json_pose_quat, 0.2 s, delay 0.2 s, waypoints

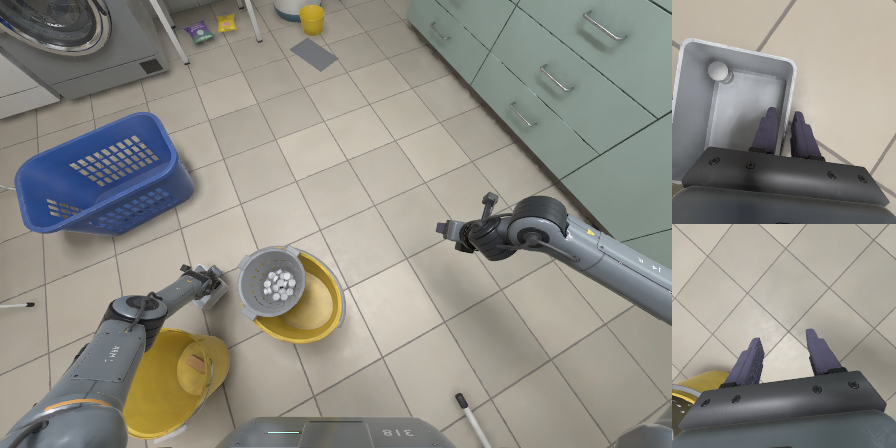R 448 -330 448, 42 -8 -91, -20 -98 0, 60. L 386 526 53, 28 34 -90, 78 -63 1, 24. Base. Head 0 69. Camera 216 0 1095, 36 0 -93, 0 -100 0
{"right": {"position": [0.448, -0.330, 0.448], "rotation": [0.020, 0.971, -0.098, 0.216], "gripper": 0.060}, "left": {"position": [0.386, 0.526, 0.053], "rotation": [0.094, -0.878, -0.422, -0.205], "gripper": 0.024}, "base": [0.000, 0.000, 0.000], "head": [0.001, 1.201]}

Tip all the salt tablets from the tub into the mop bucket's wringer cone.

{"right": {"position": [0.448, -0.329, 0.448], "rotation": [0.022, 0.971, -0.095, 0.217], "gripper": 0.059}, "left": {"position": [0.386, 0.526, 0.054], "rotation": [0.091, -0.878, -0.422, -0.204], "gripper": 0.000}, "base": [0.000, 0.001, 0.001], "head": [0.001, 1.200]}
